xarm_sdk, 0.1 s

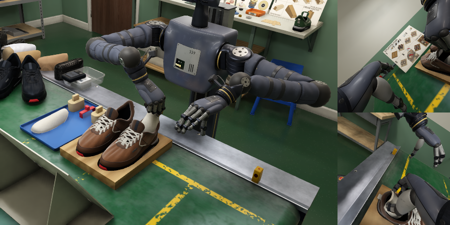R 455 100 958, -18 -12 -98, -2 99 -11, 19, tips 15 20 125, 15 64 125, 7 44 71, -10 40 63, -21 39 57. L 519 302 1002, 44 -7 -90, -85 31 -44, 96, tips 15 12 123, 21 -106 124, 4 -106 125, -13 -107 122, -28 -104 102. Base. Camera 1322 759 1608, -71 -49 -51, -61 79 9
right.set_servo_cartesian([455.4, 100.5, 957.5, -173.3, -10.6, -179.9])
right.set_gripper_position(171)
right.move_thumb(15.0, 19.8, 124.6)
right.move_index(15.3, 64.3, 125.2)
right.move_middle(6.6, 44.1, 70.9)
right.move_ring(-9.8, 40.5, 62.7)
right.move_little(-20.8, 39.4, 56.6)
left.set_servo_cartesian([519.4, 302.4, 1001.8, -154.1, 4.4, -107.9])
left.set_gripper_position(850)
left.move_thumb(15.5, 12.2, 123.0)
left.move_index(21.4, -105.7, 124.0)
left.move_middle(4.4, -105.9, 125.4)
left.move_ring(-12.5, -107.1, 121.9)
left.move_little(-27.8, -104.1, 102.4)
base.move(0.0, 0.0, 0.0)

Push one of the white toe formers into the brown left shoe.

right.set_servo_cartesian([455.9, 96.3, 962.6, -177.8, -8.6, -180.7])
right.set_gripper_position(37)
right.move_thumb(16.1, 36.6, 121.6)
right.move_index(17.6, 49.4, 121.3)
right.move_middle(6.6, 44.1, 68.5)
right.move_ring(-9.8, 40.5, 59.9)
right.move_little(-20.8, 39.5, 54.6)
left.move_thumb(15.6, 11.6, 123.4)
left.move_index(21.4, -106.0, 124.0)
left.move_middle(4.4, -106.0, 125.3)
left.move_ring(-12.5, -107.3, 121.8)
left.move_little(-27.7, -104.5, 102.2)
base.move(-0.1, 0.0, 0.0)
